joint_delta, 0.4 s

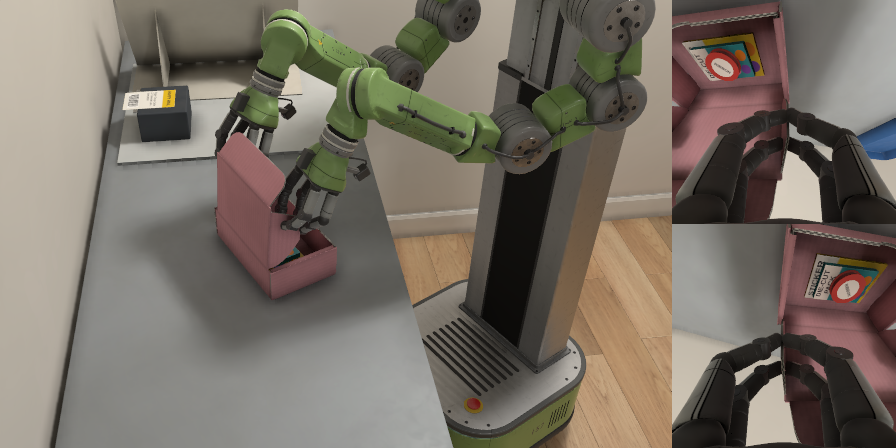R joints -3 -13 57 84 141 119 47, 580 -169 155, 52 4 -85, -11 99 -1, 0, tips 18 -8 143, 18 5 142, -18 6 143, -18 -7 143. L joints -21 -14 69 66 138 110 64, 583 38 154, 52 -7 -85, 16 99 1, 0, tips 20 7 143, 18 -2 142, -18 -6 143, -18 7 143. Torso joints 704. Base. Camera 1112 911 987, -45 -63 -63, -82 58 0

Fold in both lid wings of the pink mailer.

R424430426626449356738500t500519489i500474483m500471481r500530480 L428431443610427394724500t499480489i500526482m500530480r500470480 B500500500
